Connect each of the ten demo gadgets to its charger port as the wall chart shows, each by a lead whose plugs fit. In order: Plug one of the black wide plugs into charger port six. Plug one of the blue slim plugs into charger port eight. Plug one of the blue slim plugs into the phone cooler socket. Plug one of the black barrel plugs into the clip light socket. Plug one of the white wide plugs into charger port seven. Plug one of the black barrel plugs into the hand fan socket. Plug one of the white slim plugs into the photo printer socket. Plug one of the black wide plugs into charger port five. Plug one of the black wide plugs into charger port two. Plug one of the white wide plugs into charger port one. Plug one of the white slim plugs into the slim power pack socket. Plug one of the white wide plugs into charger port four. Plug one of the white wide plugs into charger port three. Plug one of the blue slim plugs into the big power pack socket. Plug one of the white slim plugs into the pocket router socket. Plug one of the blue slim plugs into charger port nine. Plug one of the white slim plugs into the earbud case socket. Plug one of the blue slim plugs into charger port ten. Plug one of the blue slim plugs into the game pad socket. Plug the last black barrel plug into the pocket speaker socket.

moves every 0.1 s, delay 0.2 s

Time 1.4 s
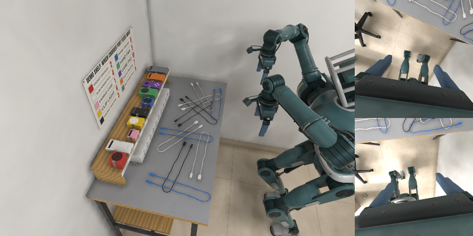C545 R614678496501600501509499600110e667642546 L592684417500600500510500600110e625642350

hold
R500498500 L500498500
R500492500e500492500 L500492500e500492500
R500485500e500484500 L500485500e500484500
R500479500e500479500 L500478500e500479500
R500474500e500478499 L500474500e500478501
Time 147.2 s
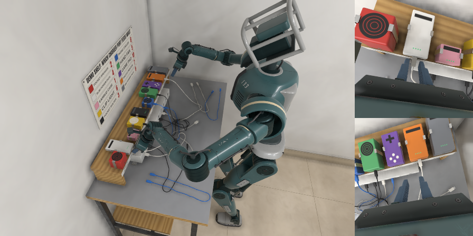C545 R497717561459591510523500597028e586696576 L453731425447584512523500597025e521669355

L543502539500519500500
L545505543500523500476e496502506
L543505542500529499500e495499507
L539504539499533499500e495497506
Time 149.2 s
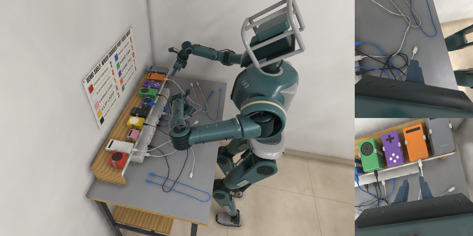C545 R497717561459591510523500597028e586696576 L528742493534587536573499431000e509680402

L508534508
L503530502500501500533
L500518500
hold
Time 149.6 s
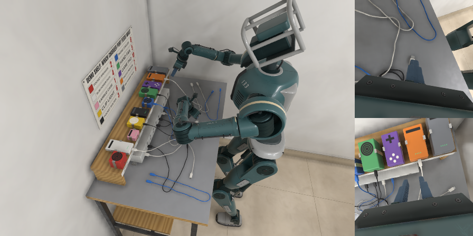C545 R497717561459591510523500597028e586696576 L535757500538587532566499425000e512688410

L499500500
hold
hold
hold
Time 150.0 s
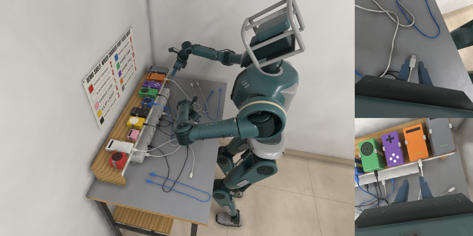C545 R497717561459591510523500597028e586696576 L535760500538587532566499425032e513689410

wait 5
L499505500501500500500
L498510500
L498512500
L500510500500501500500
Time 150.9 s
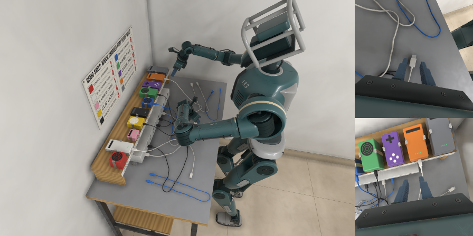C545 R497717561459591510523500597028e586696576 L534762500538587533566500425033e513690410

L500507500
L500505500e500499502
L501504500
L500503501
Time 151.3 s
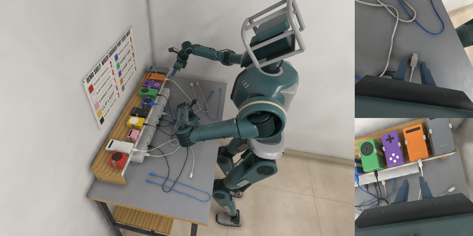C545 R497717561459591510523500597028e586696576 L534765500538587533565500424033e514692411

L500503501
L500503501500500501467
hold
hold
hold
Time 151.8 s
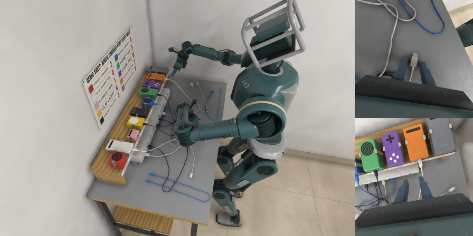C545 R497716561459590510523500597028e586696576 L534765499538587532565500424029e514691411

hold
hold
hold
hold
L497487498501495500500
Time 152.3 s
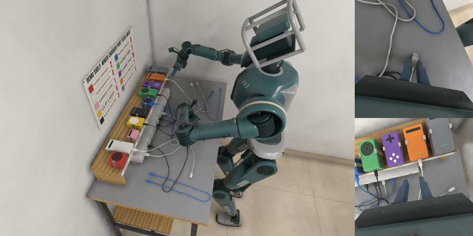C545 R497716561459590510523500597028e586696576 L534765499538587532565500424015e514691411

L493471494502489500500
L488462489501480500500
L485462485500473500500
L483464484500469499500e492471467
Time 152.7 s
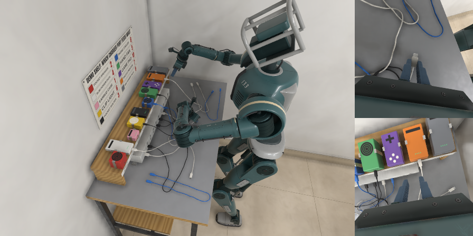C545 R497717561459591510523500597028e586696576 L531756497532586539577501436015e511686404

L482467484501467499500
L481472484500466499500
L480478484500466499500
L478485484500467500500
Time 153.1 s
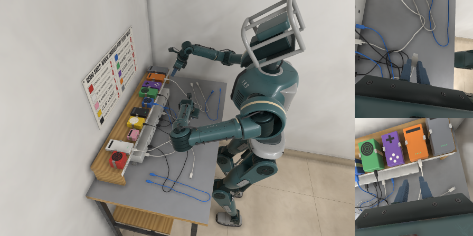C545 R497716561459591510523500597028e586696576 L524742490511586550597501478015e508676390

L477492485500467500500
L476496485500466500500
L476498485500466499500
L475499486500466500500e501505499
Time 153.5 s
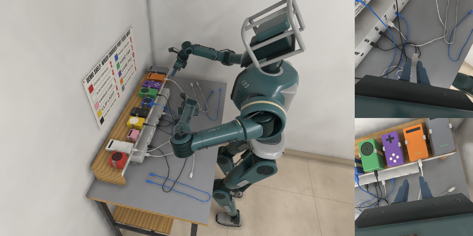C545 R497717561459591510523500597028e586696576 L514737484486586549597501526015e510676384

L475500488500466500500
L474501490500467500500
L472503491500467500500
L471507493500467500500
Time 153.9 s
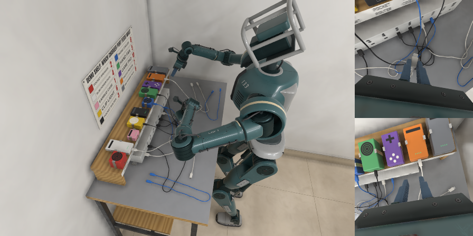C545 R497717561459591510523500597028e586696576 L503737478465586537573501568015e510679385

L471510496500467500500
L476519498500472500500e501512521
L481527499500479501500
L486533500500488501500
